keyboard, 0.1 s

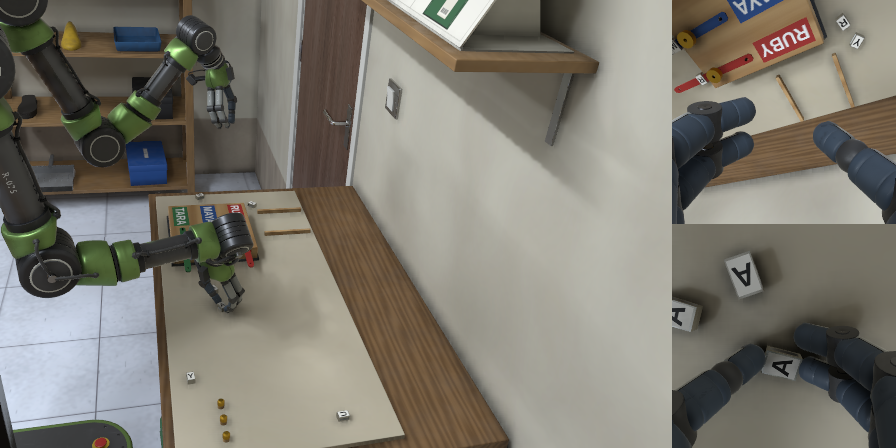R -167 925 1181, 17 97 15, 86 -7 -51, 18, tips 0 -20 146, 12 15 147, -12 16 147. L -223 648 1588, 23 96 -18, 28 11 95, 35, tips 0 27 145, 12 -25 147, -12 -26 146. Base. Camera 957, 5 51 86, 100 -10 0

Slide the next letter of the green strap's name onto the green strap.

R> x18 thumb 0 3 0 index 0 -2 0 middle 0 -3 0
